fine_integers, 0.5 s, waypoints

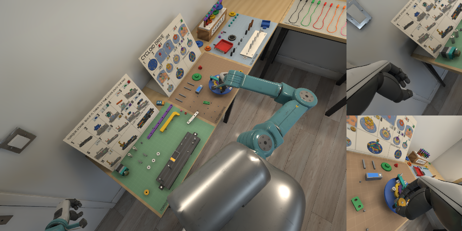R 348 -551 91, 0 1 -100, 54 -84 -1, 17, tips 15 30 124, 24 62 126, 7 62 126. L 571 318 143, -1 0 -100, -95 30 1, 16, tips 15 -31 125, 24 -63 126, 7 -63 126. Base. Camera 156 47 916, 36 -33 -87, -83 -55 -13
34790,-55126,9055,-30044,-8823,-37,1727,1484,2983,12392,2386,6218,12550,652,6202,12553,57078,31823,14331,18575,-25294,-94,1640,1497,-3120,12482,2437,-6271,12595,655,-6250,12552,0,0,0

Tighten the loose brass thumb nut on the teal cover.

34741,-55155,9083,-30788,-5881,59,2276,1446,2627,12437,2406,6577,12575,666,6493,12593,57103,31842,14361,18572,-25293,-86,1637,1511,-3058,12481,2436,-6277,12594,654,-6258,12556,-2,-12,1
